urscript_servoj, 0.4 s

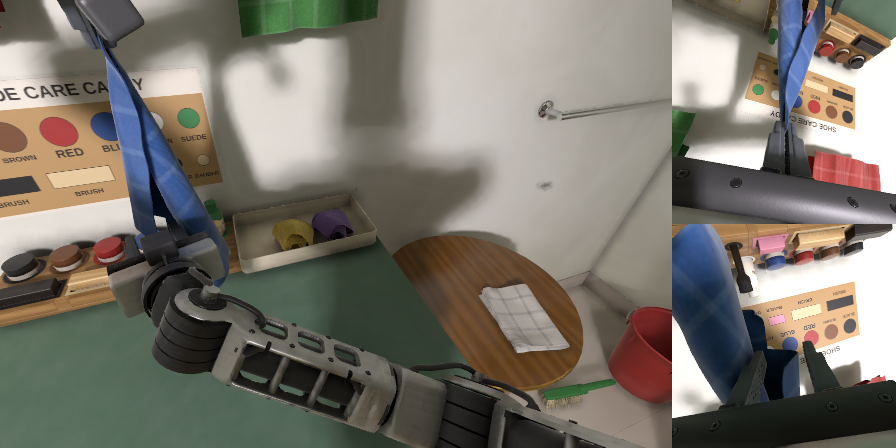R joints 38 -6 -63 93 -28 -55 55, 514 174 977, 89 44 -13, -44 90 1, 44. L joints 126 30 -88 100 73 -101 -97, 507 144 1227, 72 25 -64, -33 94 0, 2. Torso joints 377. Base. Head -10 37. Camera 126 -15 1265, 79 -14 -60, -17 -99 0
servoj([0.6631, -0.1065, -1.0931, 1.6247, -0.4859, -0.9571, 0.9539]) # right
rq_move(153) # right
servoj([2.1909, 0.5282, -1.5403, 1.7540, 1.2793, -1.7659, -1.6986]) # left
rq_move(251) # left
set_torso([0.377])
set_base([0.000, 0.000, 0.0000])
set_head([-0.1731, 0.6449])

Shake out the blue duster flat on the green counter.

servoj([0.6790, -0.0917, -1.0853, 1.6455, -0.4722, -0.9192, 0.9438]) # right
servoj([2.1910, 0.5281, -1.5404, 1.7540, 1.2791, -1.7659, -1.6996]) # left
rq_move(248) # left
set_head([-0.1728, 0.6434])
